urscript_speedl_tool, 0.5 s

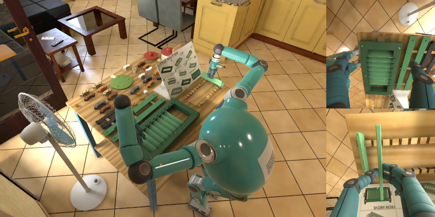R 371 1009 1250, -3 100 -1, -65 -3 -76, 2, tips 0 -10 145, 12 9 146, -12 9 147. L -161 878 637, 7 99 7, -75 1 66, 126, tips 0 75 145, 12 -74 147, -12 -74 147. Base. Camera 1122, 0 74 67, 100 0 0

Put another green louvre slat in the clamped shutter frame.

speedl(in_tool([0.000, 0.225, -0.004, -0.55, -0.03, 0.02]), a=5) # right
rq_move(255) # right
set_thumb([0.000, 0.000, 0.000]) # right
set_index([0.000, 0.000, 0.000]) # right
set_middle([0.000, 0.000, 0.000]) # right
speedl(in_tool([0.000, 0.000, 0.000, 0.00, 0.00, 0.00]), a=5) # left
rq_move(0) # left
set_thumb([0.000, 0.000, 0.000]) # left
set_index([0.000, 0.000, 0.000]) # left
set_middle([0.000, 0.000, 0.000]) # left
set_base([0.000, 0.000, 0.000])
